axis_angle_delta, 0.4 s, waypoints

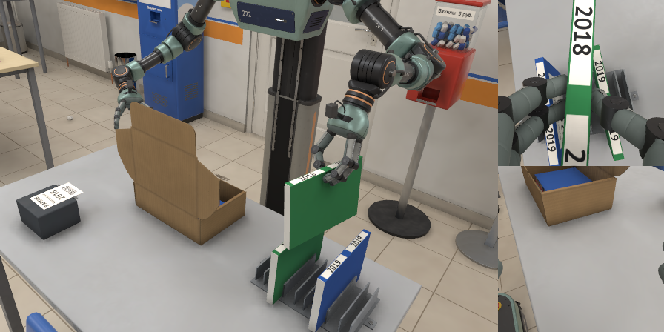R 431 -297 137, 39 83 -39, 91 -41 4, 126, tips 0 -75 146, 12 74 147, -12 74 147. L 569 504 312, 55 -2 -84, -23 -96 -13, 11, tips 0 13 145, 12 -16 146, -12 -15 147. Base. Camera 1245 815 732, -70 -52 -49, -62 78 6

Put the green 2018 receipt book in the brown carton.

right position: 0.0 0.0 0.0
left position: -5.2 -14.4 -0.6; rotation: 0.30 -0.45 -0.84 18.3; gripper: 0.0; thumb: 0.0 -3.1 -1.9; index: 0.0 2.5 -1.2; middle: 0.0 2.7 -1.3
base: 0.0 0.0 0.0
